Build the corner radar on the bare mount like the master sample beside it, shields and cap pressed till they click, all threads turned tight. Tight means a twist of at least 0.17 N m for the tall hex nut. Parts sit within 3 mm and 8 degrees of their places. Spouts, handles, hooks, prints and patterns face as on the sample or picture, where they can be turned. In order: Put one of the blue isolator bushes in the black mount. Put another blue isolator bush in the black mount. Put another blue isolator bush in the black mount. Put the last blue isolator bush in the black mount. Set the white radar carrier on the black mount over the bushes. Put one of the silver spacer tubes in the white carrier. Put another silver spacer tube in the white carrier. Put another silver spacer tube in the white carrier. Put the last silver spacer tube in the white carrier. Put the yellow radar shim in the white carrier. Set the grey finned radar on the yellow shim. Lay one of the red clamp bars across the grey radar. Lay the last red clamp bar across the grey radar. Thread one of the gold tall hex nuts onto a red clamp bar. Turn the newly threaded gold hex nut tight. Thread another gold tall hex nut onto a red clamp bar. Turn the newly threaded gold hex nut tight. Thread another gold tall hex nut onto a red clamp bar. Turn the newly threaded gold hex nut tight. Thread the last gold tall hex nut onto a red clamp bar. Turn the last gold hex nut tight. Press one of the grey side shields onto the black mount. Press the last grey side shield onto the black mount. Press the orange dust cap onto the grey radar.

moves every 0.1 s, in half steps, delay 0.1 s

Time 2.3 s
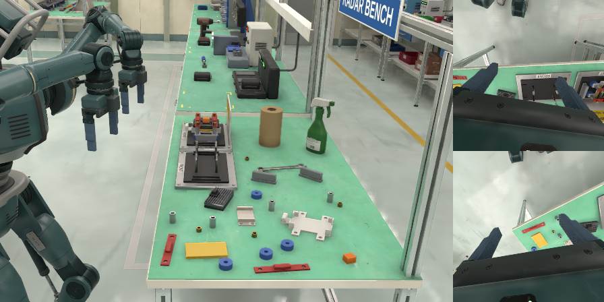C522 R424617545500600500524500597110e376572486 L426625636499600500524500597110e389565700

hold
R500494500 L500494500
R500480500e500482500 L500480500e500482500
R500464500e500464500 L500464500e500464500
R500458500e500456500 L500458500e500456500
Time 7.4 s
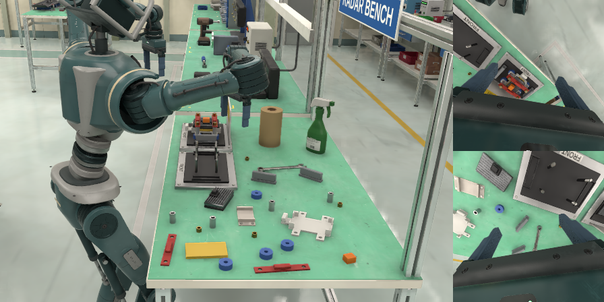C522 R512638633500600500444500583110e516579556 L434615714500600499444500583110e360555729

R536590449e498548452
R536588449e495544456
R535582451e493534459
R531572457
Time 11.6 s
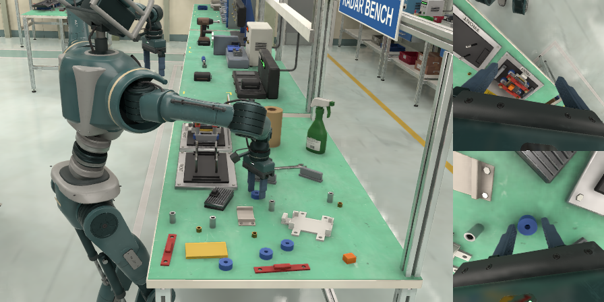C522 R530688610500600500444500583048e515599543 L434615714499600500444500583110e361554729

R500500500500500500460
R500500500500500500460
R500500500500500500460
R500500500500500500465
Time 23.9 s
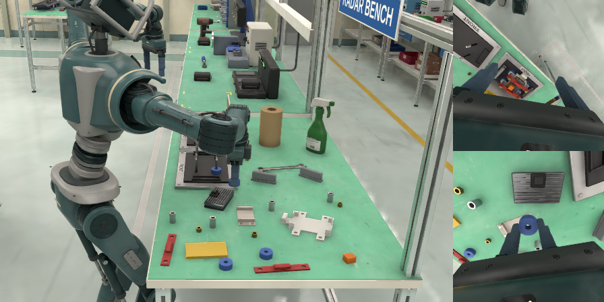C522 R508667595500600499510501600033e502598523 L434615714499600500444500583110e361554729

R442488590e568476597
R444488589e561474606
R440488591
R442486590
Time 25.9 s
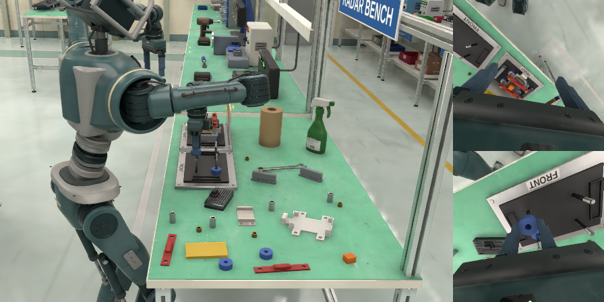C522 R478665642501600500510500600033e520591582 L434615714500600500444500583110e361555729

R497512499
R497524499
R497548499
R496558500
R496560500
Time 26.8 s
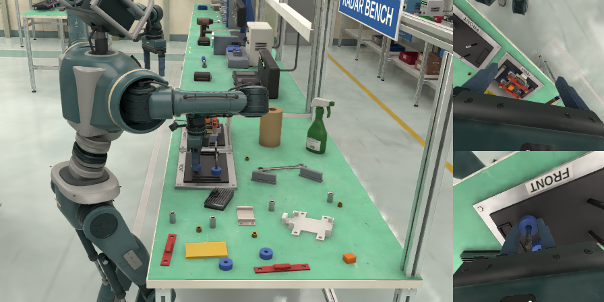C522 R478681642501600500510500600032e521601585 L434615714499600499444500583110e361555729

hold
hold
R498500501500500500517
hold
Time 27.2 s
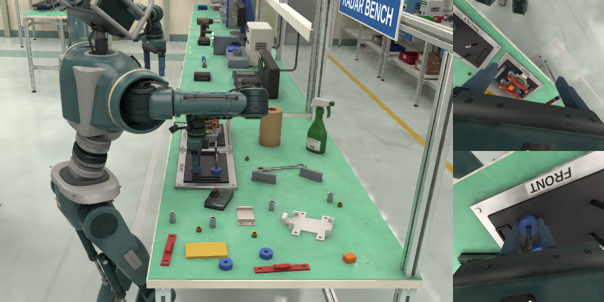C522 R478682642501600500510500600033e521601585 L434615714499600500444500583110e361555729

hold
hold
R502498499
R502486499
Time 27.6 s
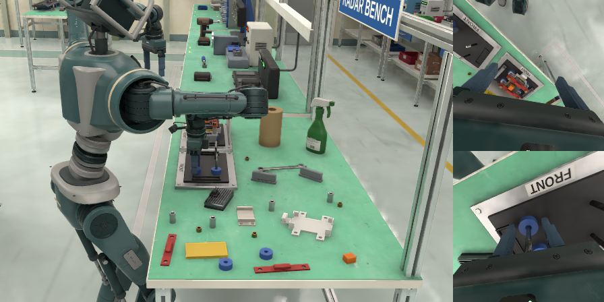C522 R478682642501600500510500600049e521601585 L434615714499600499444500583110e361555729

R500470500e499478498
R500446500e499464494
R502428499e499454487
R504420494
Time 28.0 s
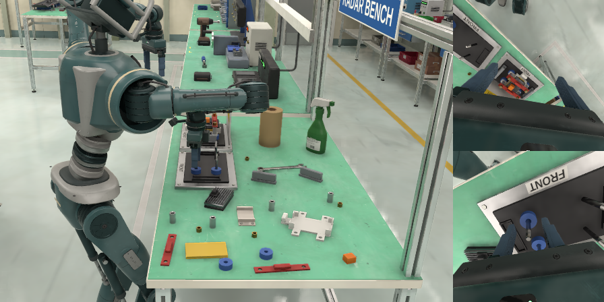C522 R478672642501600500510500599049e521594583 L434615714499600499444500583110e361555729

R509428487
R522450470
R536472453
R547494435
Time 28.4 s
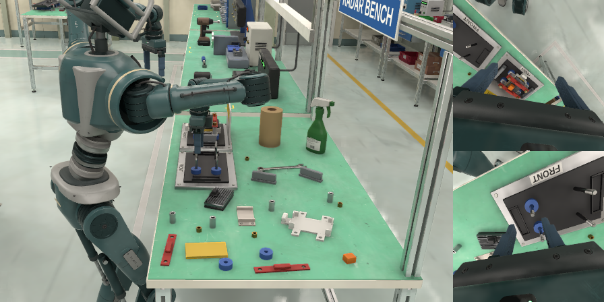C522 R483660636501600500510500599049e520589572 L434615714500600499444500583110e360555729

R556508424
R561514417e479514380
R561514417e469514382
R564514414e457518381
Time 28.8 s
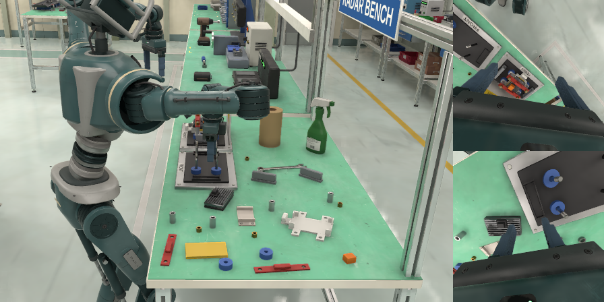C522 R496662619500600500510500599049e516592547 L434615714500600499444500583110e360554729

R561514411498500501500e449522392
R558514410e442524401
R555514409
R551514409500500500500
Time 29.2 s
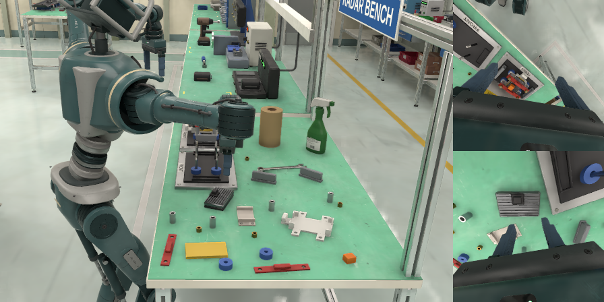C522 R508665600500600500510500599049e504597525 L434615714500600499444500583110e360555729

R549514405
R546514402
R542514400
R540514399
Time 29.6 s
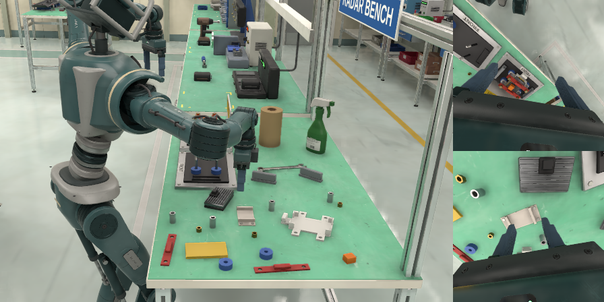C522 R518668579500600500510500599049e487603510 L434615714500600499444500583110e360555729

R534514397
R530514396e430524466
R529514395
R527514395
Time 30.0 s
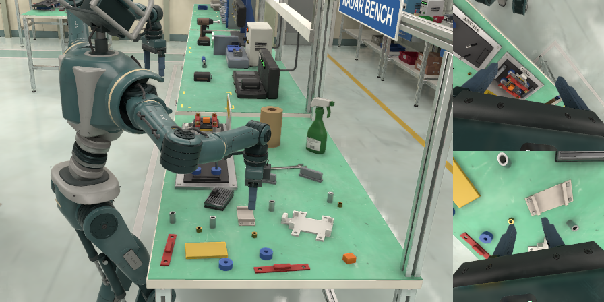C522 R525671556500600500510500599049e472607502 L434615714500600499444500583110e360555729

R527514395
R525514405e465510490
R523512415e475508494
R516508438e483508497
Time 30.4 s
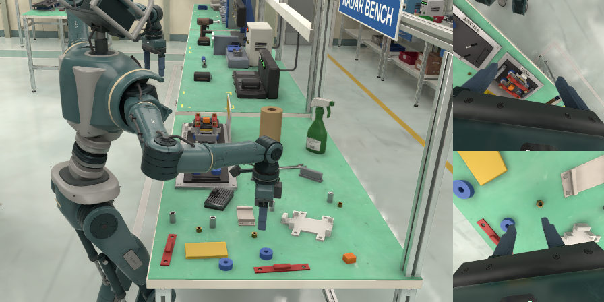C522 R530674536500600500510500600049e464609500 L434615714499600499444500583110e360555729

R510504460e490504498
R505502482e497500499
hold
hold
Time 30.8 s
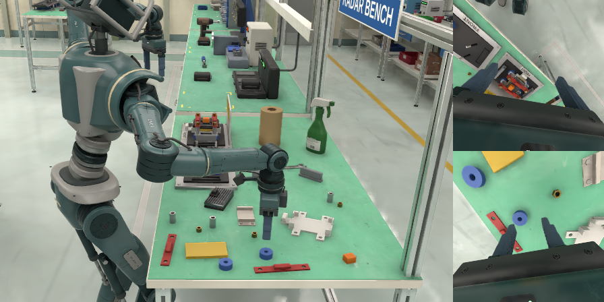C522 R532675530500600500510500600049e463609500 L434615714499600499444500583110e361555729

R500506496
R500516489
R500532480
R501542473
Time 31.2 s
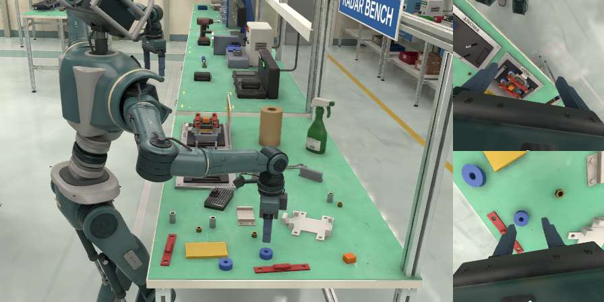C522 R532678528500600500510500600049e463609500 L434615714500600499444500583110e360555729

R501542478
R501538487
R501530493
R501522497
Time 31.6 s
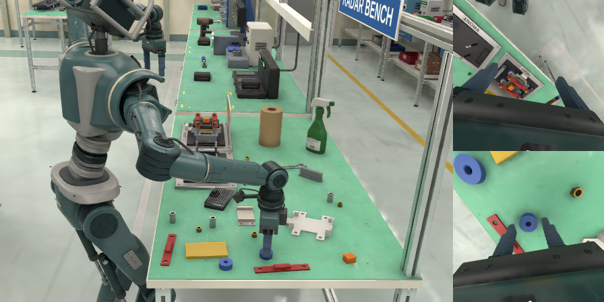C522 R532686525500600500510500600049e464608500 L434615714500600499444500583110e360555729

R500512500e503504501
Re498510501
hold
hold
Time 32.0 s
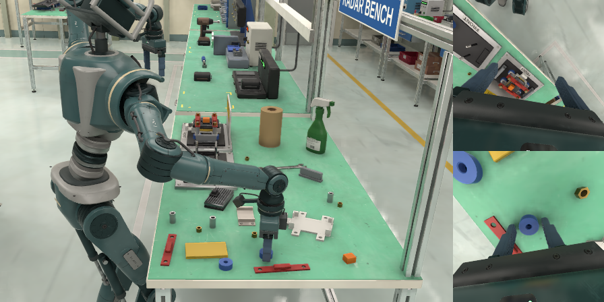C522 R532688525500600500510500600049e464609500 L434615714500600500444500583110e361554729

R498502501500500500460
R498500501500500500460
R500500500500500500460
R500500500500500500463
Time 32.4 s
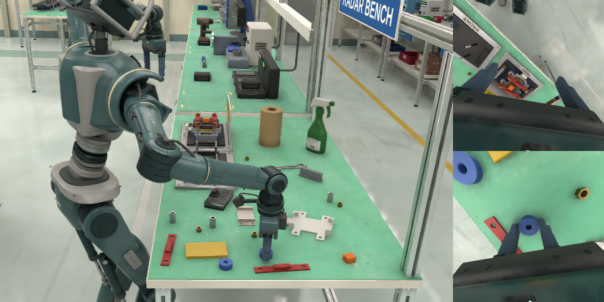C522 R532688525500600499510501600034e464609500 L434615714499600499444500583110e361554729

R500500500
hold
R500498500
R500488500
R501474502
R499454507
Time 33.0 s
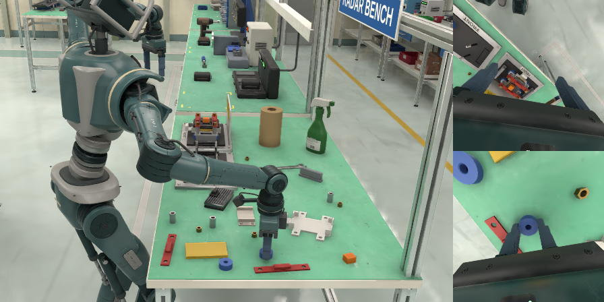C522 R532686525500600500510500600033e463609500 L434615714499600499444500583110e361554729

R496440520
R490446540
R483462560e505504502
R479476580e518502505
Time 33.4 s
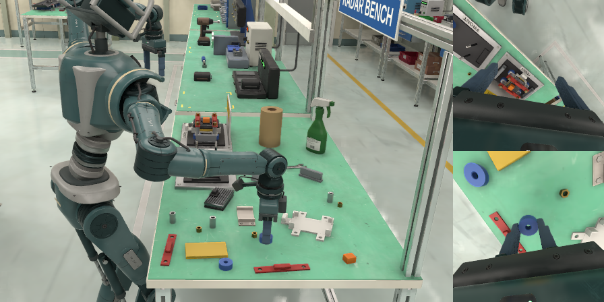C522 R530675531500600500510500600033e462609499 L434615714500600499444500583110e361554729

R477484594e527498507
R474486602e537492509
R474486602e546490514
R475486604e557486520
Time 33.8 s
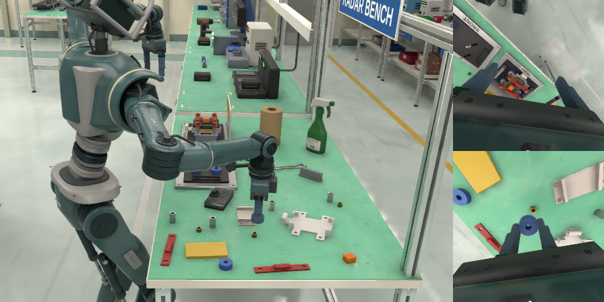C522 R525671551500600499510501600033e470607502 L434615714499600499444500583110e361555729

R475486604e564484526
R474486602
R474486602
R474486602
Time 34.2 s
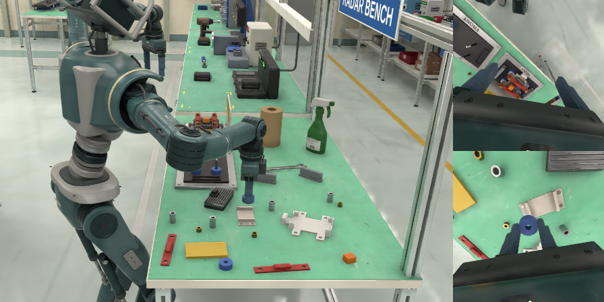C522 R520668573500600499510501600033e485603509 L434615714499600500444500583110e361554729

R473486605
R474486602
R475486604
R475486604e574468591
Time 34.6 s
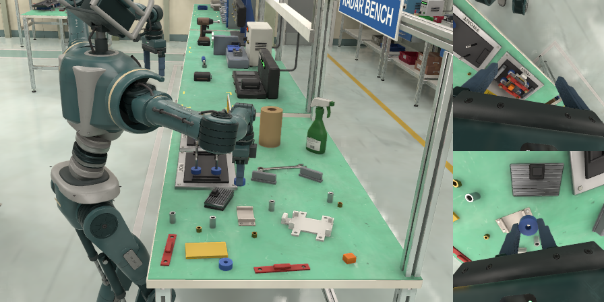C522 R514666595500600499510501600033e503597524 L434615714499600500444500583110e361554729

R476486603e566468597
R476484601e556472604
R476486601
R476486601
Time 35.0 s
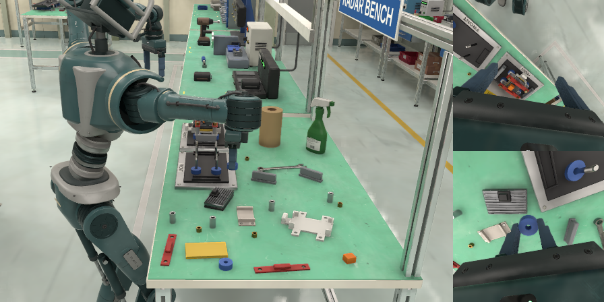C522 R508662617500600499510501600033e516591546 L434615714499600500444500583110e361555729

R475486604
R475486604500500500500
R475486604e511484611
R475486604e502486611
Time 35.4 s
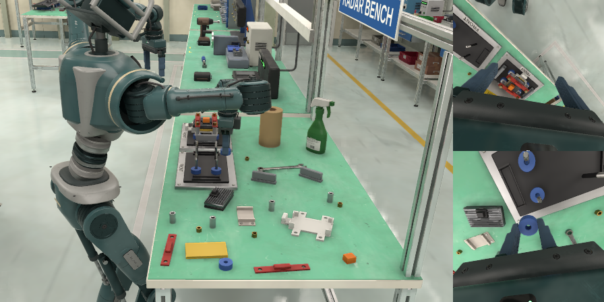C522 R502660640500600499510501599033e520588571 L434615714499600500444500583110e361555729

R476486601e494490604
R476488597
R480488591
R483496574
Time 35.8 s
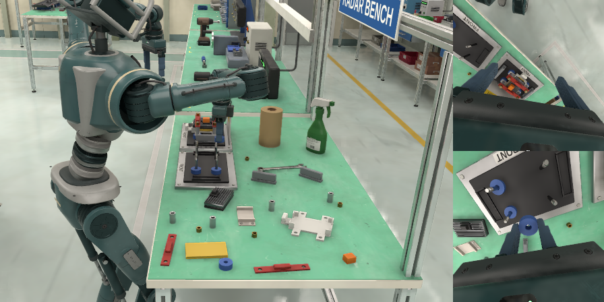C522 R497657661500600499510501599033e518587592 L434615714499600500444500583110e361554729

R488508551
R494518529
R499524512
R499518503
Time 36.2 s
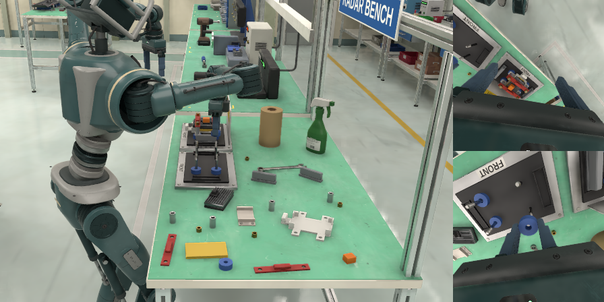C522 R494659671500600500510500599033e516589600 L434615714499600500444500583110e361555729

hold
R500500500
hold
hold
R503510501
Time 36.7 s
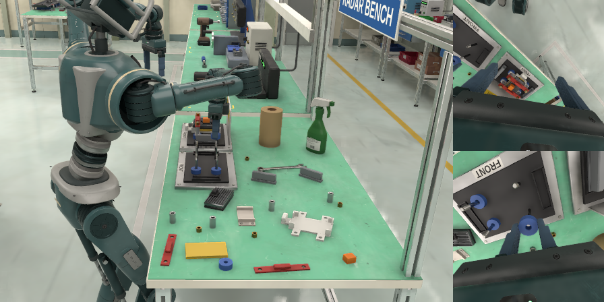C522 R494660671500600500510500600033e516590600 L434615714499600499444500583110e361555729

R503520503
R503524503
R501518502
R500510500
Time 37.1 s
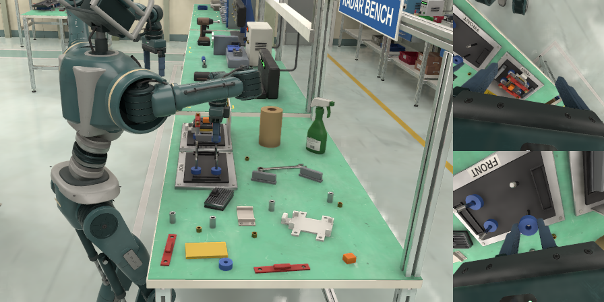C522 R495665672500600500510500600033e516592601 L434615714499600499444500583110e361555729

hold
hold
R500512500
R500524500
